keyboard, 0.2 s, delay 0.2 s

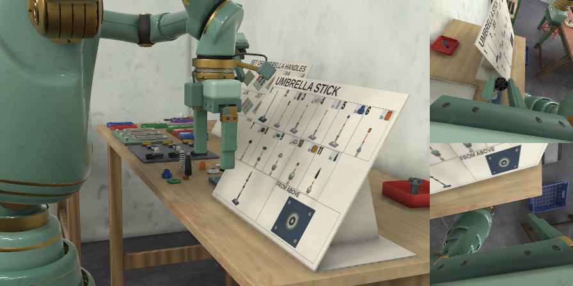R 0 191 879, 0 100 0, 36 0 -93, 110. L 44 97 1268, 26 68 -69, -93 0 -36, 27. Base. Camera 353, 0 19 98, 100 -1 0

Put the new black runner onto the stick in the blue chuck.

L> f2 x10
